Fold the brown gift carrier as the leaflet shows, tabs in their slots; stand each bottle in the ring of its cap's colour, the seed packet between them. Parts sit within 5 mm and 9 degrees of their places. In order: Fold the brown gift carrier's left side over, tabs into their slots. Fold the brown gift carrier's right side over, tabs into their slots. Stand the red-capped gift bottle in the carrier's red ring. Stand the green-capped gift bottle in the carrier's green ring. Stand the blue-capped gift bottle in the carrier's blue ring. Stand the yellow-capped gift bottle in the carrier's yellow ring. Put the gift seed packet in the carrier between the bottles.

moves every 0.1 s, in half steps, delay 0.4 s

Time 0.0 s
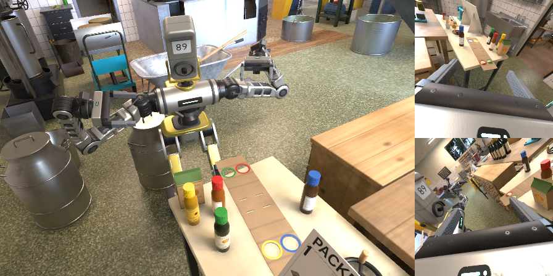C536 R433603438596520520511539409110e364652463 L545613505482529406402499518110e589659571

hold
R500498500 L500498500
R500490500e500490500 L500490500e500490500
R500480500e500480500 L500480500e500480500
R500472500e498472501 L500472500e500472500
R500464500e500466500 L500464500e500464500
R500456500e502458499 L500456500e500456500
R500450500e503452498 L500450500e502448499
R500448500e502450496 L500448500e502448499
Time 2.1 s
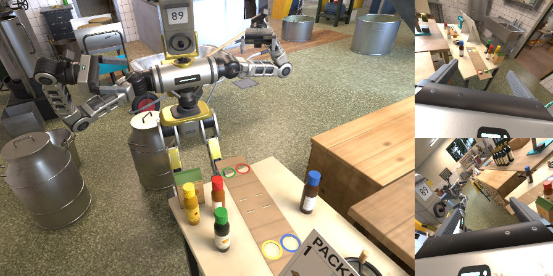C536 R433571438596520520511539409110e364620462 L545581505482529406402499518110e590625571

R500464500e500464500 L500466500e500466500
R500466500e500466500 L500466500e500466500
R500468500e498468501 L500468500e498468501
R500466500e498466501 L500466500e498466501
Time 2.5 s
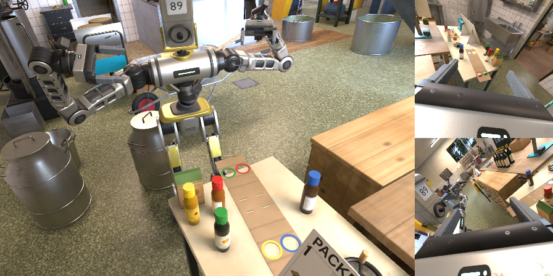C536 R433563438596520520511539409110e364612462 L545573505482529406402499518110e590617571

R500464500e498464501 L500464500e500466500
R500464500e500464500 L500464500e500464500
R500466500e500466500 L500464500e500464500
R500464500e502464499 L500464500e500464500
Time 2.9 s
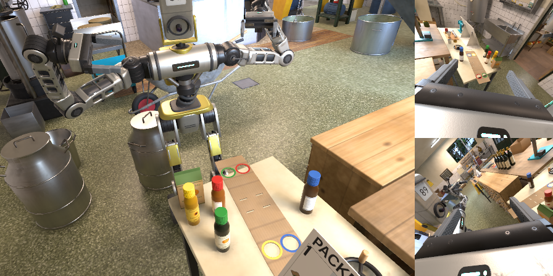C536 R433555438596520520511539409110e364604462 L545565505482529406402499518110e590610571

R500464500e500464500 L500464500e500464500
R500468500e498466501 L500468500e499470498
R500476500e495472507 L500476500e496480501
R500488500e497486505 L500488500
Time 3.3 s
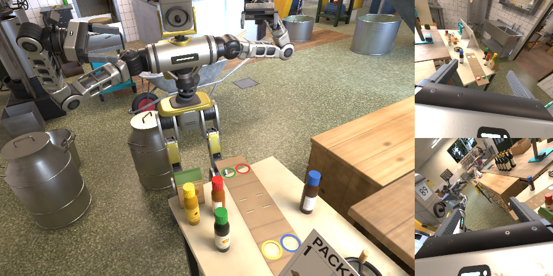C536 R433547438596520520511539409110e364596462 L545557505482529406402499518110e590602571

Re498496501
hold
hold
hold
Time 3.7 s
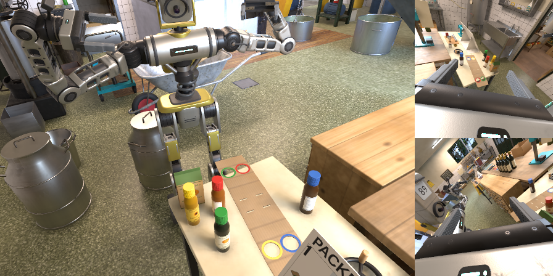C536 R433541438596520520511539409110e363590463 L545551505482529406402499518110e589597571

hold
hold
hold
L499500498500502500500
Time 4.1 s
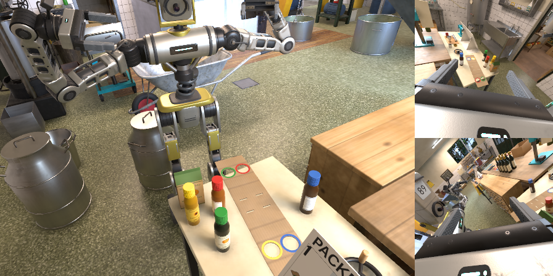C536 R433541438596520520511539409110e363590463 L545551505482529406402499518110e589597571

L500500497502504499500
L502500496500504497500
L501502494500506497500e501504492
L501502494502508496500e503504488
L502502493502508496500
L501504492502510496500e503506490
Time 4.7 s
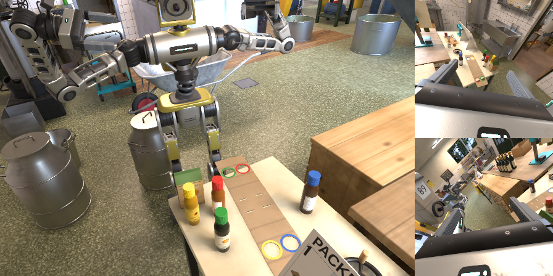C536 R433541438596520520511539409110e364590463 L545551504480530407402500521110e589597571

L501504489502512496500
L502502486502514493500e505502483
L500504487502514493500e504500479
L499504486501516494500e504508482
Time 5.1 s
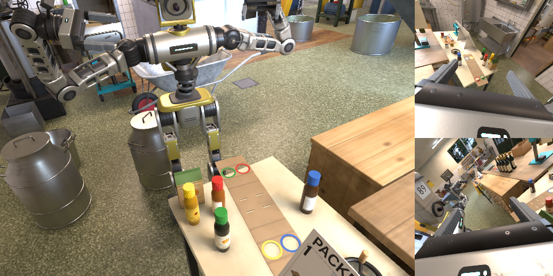C536 R433541438596520520511539409110e363590463 L545552503475532409404502527110e590598569

L499506483501518492500e504506482
L499506480501518492500e504502482
L497508480501520492500e504504479
L495508478500522490500e504504476
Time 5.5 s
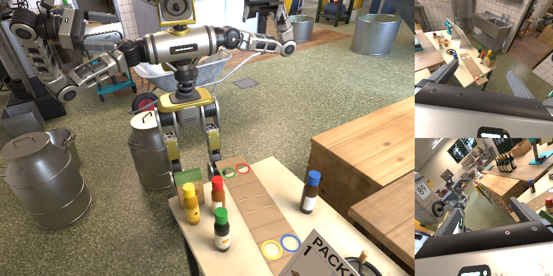C536 R433541438596520520511539409110e364590463 L546553500466534412408506538110e590599565

L497510477500522490500e503502475
L493510475500524490500e504504476
L492512473498526488500e503500472
L490512472497526487500e504500469
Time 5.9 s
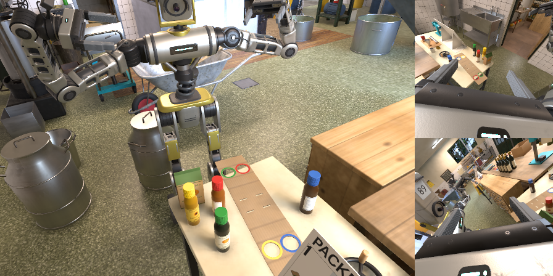C536 R433541438596520520511539409110e363590463 L545554495455538419416512552110e591599560

L489514470497526487500e504498469
L486516470496526488500e502494473
L485516468496528488500e502494470
L484518470497528487500e502492468
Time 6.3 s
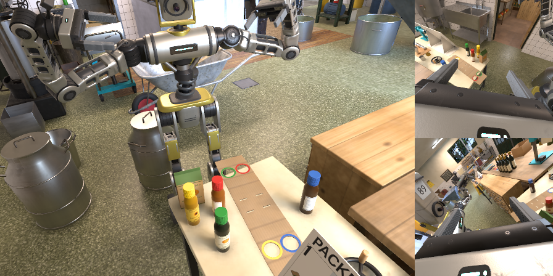C536 R433541438596520520511539409110e363590463 L543557489444542428429520567110e592599554

L482520468497528487500e502490468
L481522467494528487500e502488470
L480524468494528487500e502486473
L481526469496528485500e502484473
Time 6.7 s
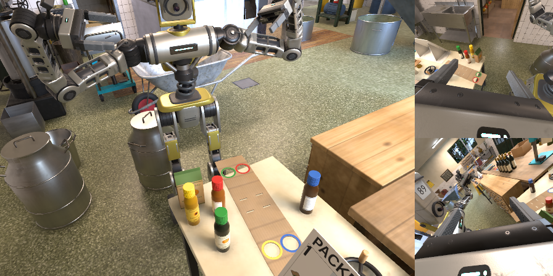C536 R433541438596520520511539409110e363590463 L540561482434546441447528580110e593598548

L482528471496526485500e499482470
L482530471496526485500e500482474
L482532471496526485500e500478474
L486532473496524485500e500478477
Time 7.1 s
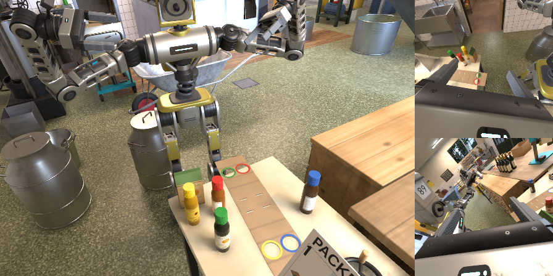C536 R433541438596520520511539409110e364590463 L536566475428552454470535588110e593594541

L487532474496524485500e501476482
L489534476496524485500e499472480
L493536478496522485500e498476481
L497536480496520485500e499476486
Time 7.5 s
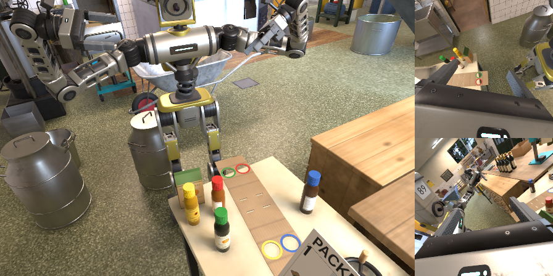C536 R433541438596520520511539409110e363590463 L532573468426559468492540591110e593590535

L499536483497520487500e498474484
L502536483497518487500e498474488
L505534483497516487500e500472490
Re500502500 L510534487497516487500e498472491
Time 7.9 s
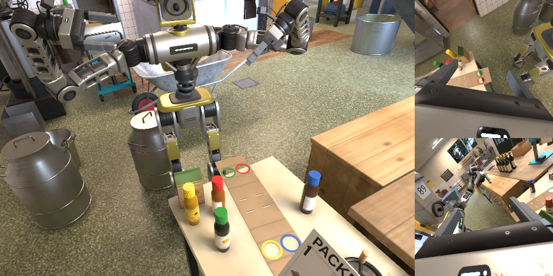C536 R433541438596520520511539409110e363590463 L530581463429567479513543590110e593584530

L513532487497516487500e497472492
L514530489498514488500e497476492
L517528492498512488500e497480492
L518526494498510488500e498480497
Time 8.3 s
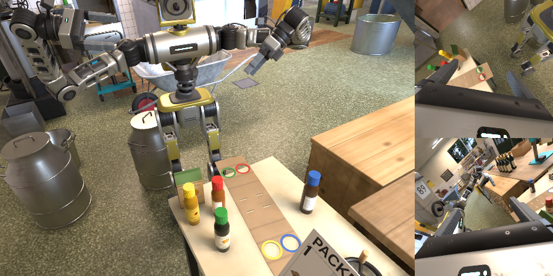C536 R433541438596520520511539409110e363590463 L531589460434574487530542586110e592578528

L521524494500510490500e496476495
L521522494500508490500e496478495
L519520495500508490500e497478500
L519518498499508493500e498486501
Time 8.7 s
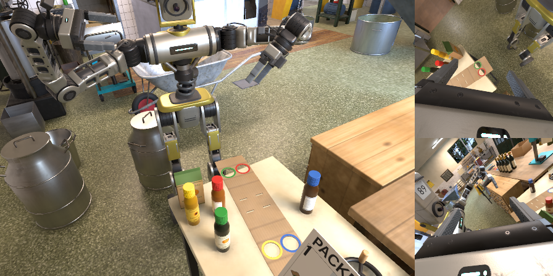C536 R433541438596520520511539409110e363590463 L535595458439579492542540582110e591573527

L519514498499506493500e498488501
L517512499499504493500e498486501
L514510499501504494500e498488501
L512508498499504496500e498490501
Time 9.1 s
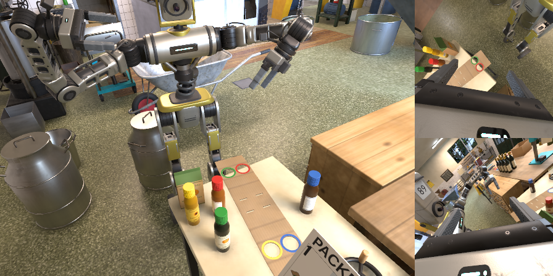C536 R433541438596520520511539409110e363590463 L539600457444583496550537579110e591569526

L510506500e500494503
L507504499500500497500
hold
hold
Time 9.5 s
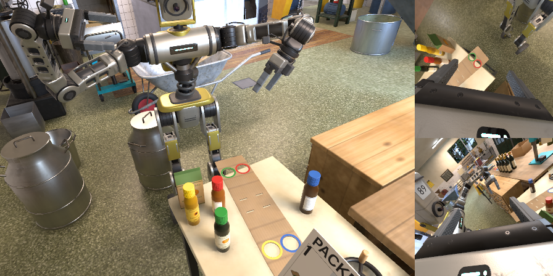C536 R433541438596520520511539409110e363590463 L543602457448585498554535577110e590566526

L500500500
R503502500
R509506498500500503500
R519514495497498505500
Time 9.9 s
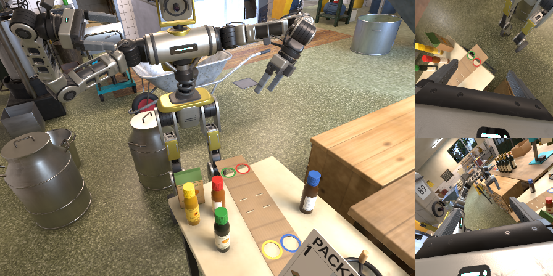C536 R433541438596520520511539409110e363590463 L543603456449586498554534577110e590566526

R533524494493498508500
R543534494493496511500e511496488
R552542495490494513500e508492491
R560550496487494516500e514492486
R568560499485492520500e522498483
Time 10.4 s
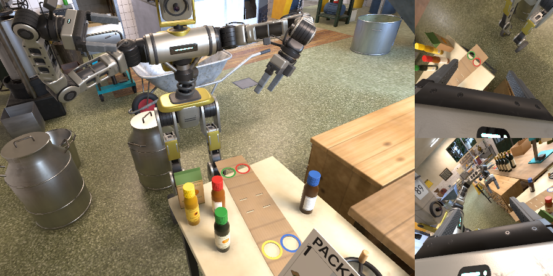C536 R436543437595523520511538408110e365591461 L543603457449586498554534577110e590566526

R574570503483490521500e523494481
R576578509479488522500e522492483
R575588514476484524500e529496479 L501502502
R575594520474482526500e529490479
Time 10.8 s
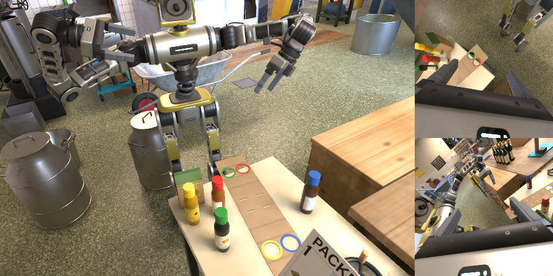C536 R449553437591535522511531406110e369589458 L543603457449586498554534577110e590566526

R570600527471478525500e528486480
R562606533470474526500e531488481
R553610537468470528500e535484480
R544612542466466527500e538482480
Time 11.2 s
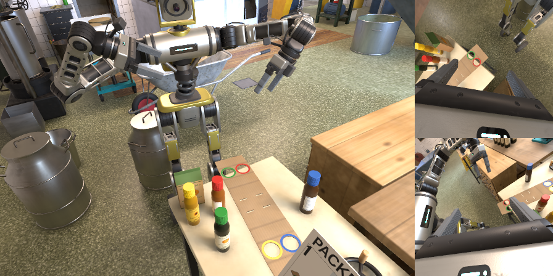C536 R466572439580554524517518403110e375587454 L544603457449586498554534577110e590566527

R532612544466464525500e535484483
R519610543467462523500e534480485
R506606543469460525500e534474485
R496602544470458524500e533476487
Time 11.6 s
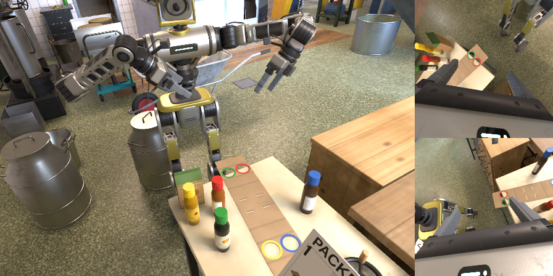C536 R479596447562575524536500407110e383584449 L544603457449586498554534577110e590566527

R485596540472458522500e533480490
R476588534473458521500e531480491
R469582532478458520500e529476492
R464572529481460518500e526474494
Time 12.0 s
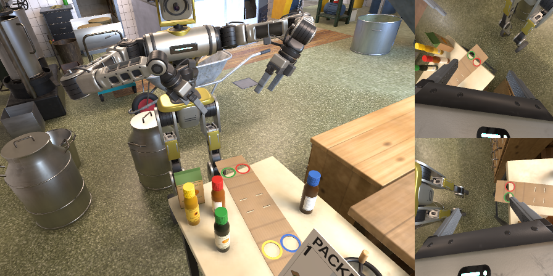C536 R482620456539590518564488424110e390580446 L544603457449586498554534577110e590567527

R460562524484462518500e519482495
R459554520487466516500e522484498
R461546515488470514500e522482498
R463536511490474513500e513484497
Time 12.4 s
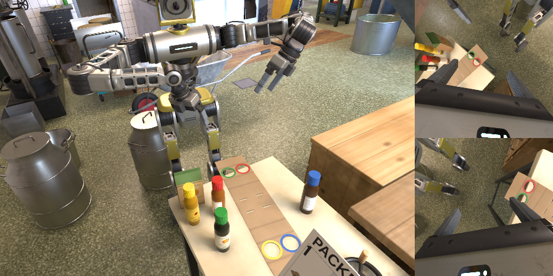C536 R477639464520598510587488451110e397575445 L544603457449586498554534577110e591565527

R467528510493478511500e512488498
R474522506495482509500e509488498
R481516505498488507500e510492500
R490510503498492504500
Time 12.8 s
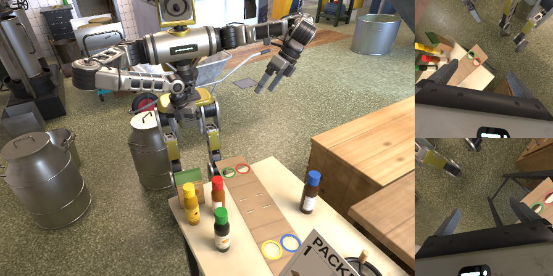C536 R468651468507600503597494476110e401571444 L544603457449586498554534577110e590566527

R496504501
hold
hold
B502500502
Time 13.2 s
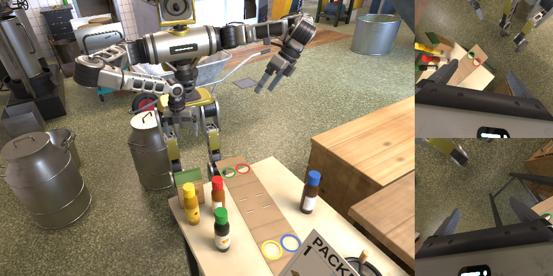C536 R463655469500600500599500488110e403570444 L544603457449586498554534577110e590566527

B510500510
B523500523
B536501538
B547502549
L504502499 B555503557
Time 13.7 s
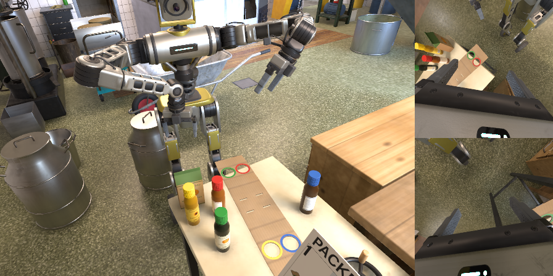C536 R463656469500600500599500490110e404570442 L544603457449586498554534577110e591566527

B559503561
B559503561
B554503557
B547503549
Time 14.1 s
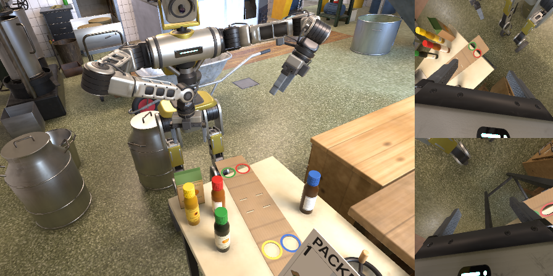C536 R478656453500600500600500502110e426570416 L560603451450586491544534583110e599566527

R500498503 B537502538
B524501525
L496498501 B509500511
R496498501
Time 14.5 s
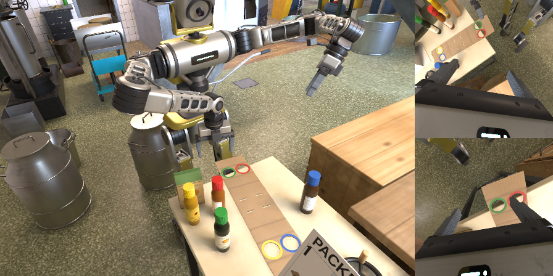C536 R504656434500600500598500520110e458570389 L585603447452586482528534590110e609566528

hold
L499500498
hold
hold
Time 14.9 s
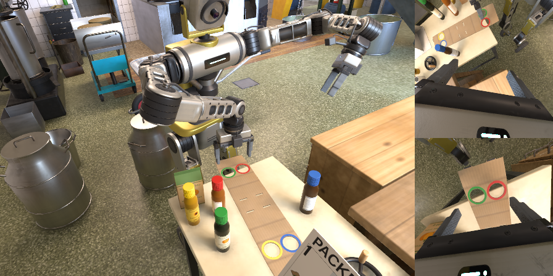C536 R514656428500600500596500526110e467570383 L594603446453586479522534591110e612566529

hold
R504512502500498500475 L505520509500498500470
R508526504500496500460 L509540518500496500460
R509532505500496500460 L510544523500496500460
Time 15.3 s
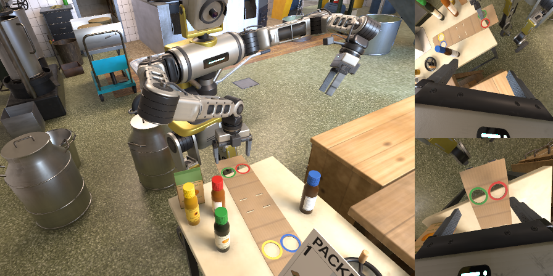C536 R514656429500600500596500526110e467570383 L594603446453586479522534591110e611566529

R509530505500498500463 L509538521500496500480
R508528504500498500500 L506524511
R507526505500496500500 L502510503
R505518503
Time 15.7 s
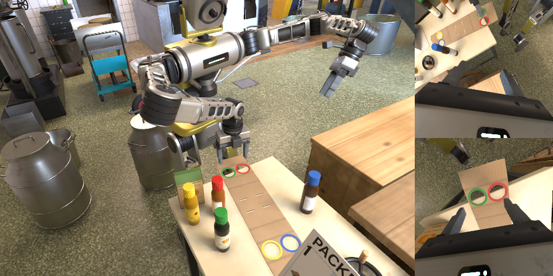C536 R515659429500600500596500528062e470573383 L595608449454586479521534592056e612569533

hold
hold
hold
R500500500
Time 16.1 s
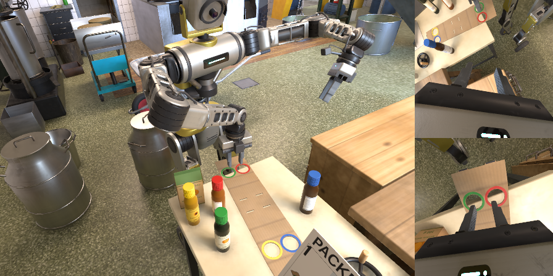C536 R516665430500600500595500530034e473577384 L596613451454586478519534592050e612571535

R500504500
R498524501
R498542501
R498540501
R500526500500500500466
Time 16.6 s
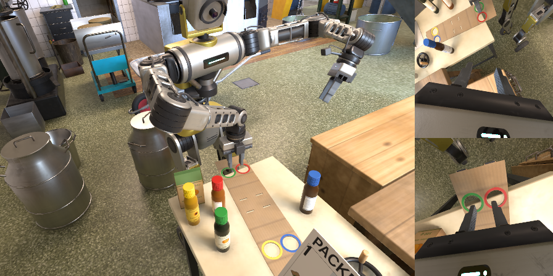C536 R517666430500600500595500530034e473577384 L596613451454586478519534592050e612571535

R500512500
R500506500
hold
R502506503500502500500
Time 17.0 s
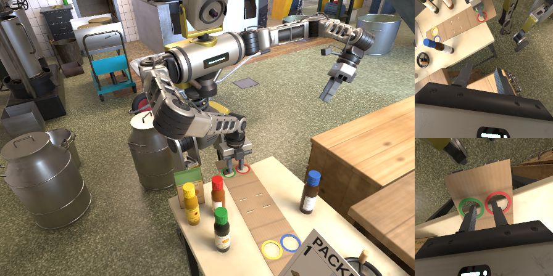C536 R516673430500600500595500530034e474582384 L596613451454586478519534592050e611571534

R524504517500512500500
R549504533502522499500
R565502543500528500500e564520529
R567502546501530502500e569516535
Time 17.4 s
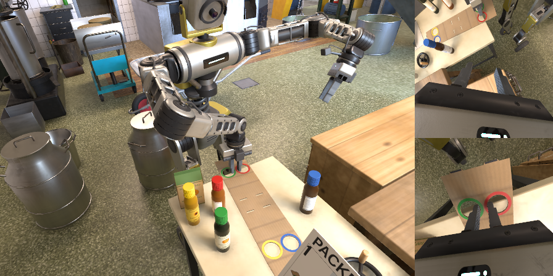C536 R516673430500600499595500530019e475582384 L596613451454586478519534592050e611571534

R566500545500530500500
R565500543502528499500
R566500545502528499500
R561498541502528499500
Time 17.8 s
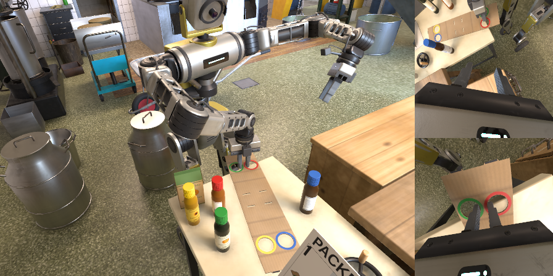C536 R529673439500600500599500510019e487586390 L596613451454586478519534592050e611571534

R550496534504524499500
R536494523510518497500
R519494511523508494500
R507490502537502491500
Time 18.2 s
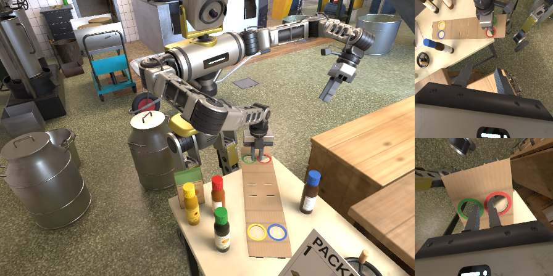C536 R542673448500600501599500488019e498590399 L596613451454586478519534592050e611571534

R500488497544500491500
R498488497548500490500 L496504501
R499490496550500489500 L474518506
R498492494550500489500 L446536509
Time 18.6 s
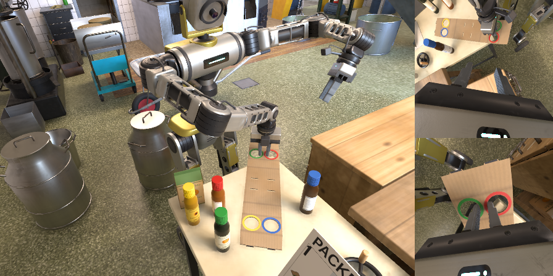C536 R548672451503598517598500480019e495594397 L596613451454586478519534592050e611571535

R498492491550500489500 L426550510
R498492491550500489500 L416558513
R498492491548500490500 L412560514e500508503
R497494492544500491500 L412560514
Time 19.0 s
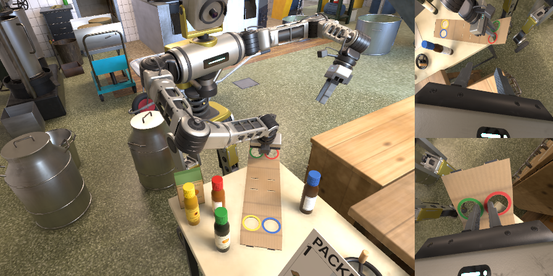C536 R547669450511585551598500480019e480603390 L590617452454586478519534592050e611572536

R498498494528500493500 L412560514
L413560513
L420554512
L430548512
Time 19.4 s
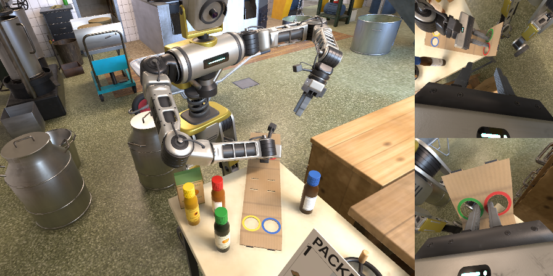C536 R547666448516561577598500479019e470614392 L571630455454586478519534592050e611574537

L451542506
L470538498498500501497
L484544490e501512469
L492548483500498500497
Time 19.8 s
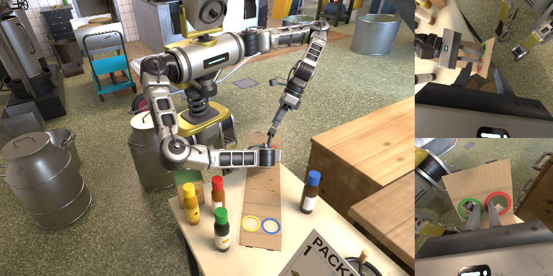C536 R547666448517558580598500479019e469615392 L553642457454586478519534592050e612578531

L498540484
L500530490500500500460
L499514496500500500460
L502504496499500498486
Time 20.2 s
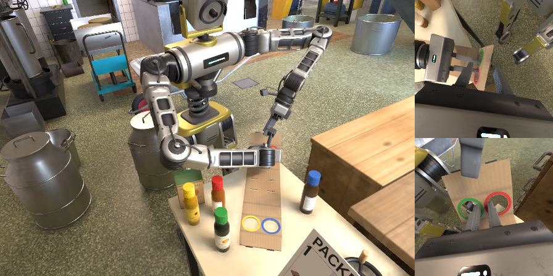C536 R547666448517558580598500479019e469615392 L548652455454586477519534592044e613581524

hold
R498498504503498500500
hold
hold
